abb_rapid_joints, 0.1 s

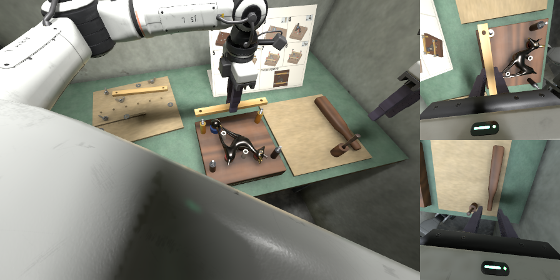R joints 100 24 -117 43 -67 82 -23, 630 -298 163, 0 0 -100, 61 -79 0, 44. L joints 85 29 -85 90 -94 93 9, 494 120 143, 0 0 -100, -79 -61 0, 23. Torso joints 368. Base. Head 25 59. Camera 131 28 541, 46 22 -86, 42 -91 0
T_ROB_R: MoveAbsJ [100.2,24.5,-116.6,42.7,-67.4,82.3,-23.3], vmax, fine, tool0;
T_ROB_R: g_MoveTo 44.0;
T_ROB_L: MoveAbsJ [85.1,28.6,-85.1,89.7,-94.2,92.7,8.7], vmax, fine, tool0;
T_ROB_L: g_MoveTo 23.1;
Set_torso [368.2];
Set_base [0.0,0.0,0.0];
Set_head [25.0,59.2];

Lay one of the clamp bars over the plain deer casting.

T_ROB_L: MoveAbsJ [84.9,28.3,-85.1,89.6,-94.6,92.2,8.9], vmax, fine, tool0;
T_ROB_L: g_MoveTo 0.0;
Set_base [0.0,0.1,0.0];
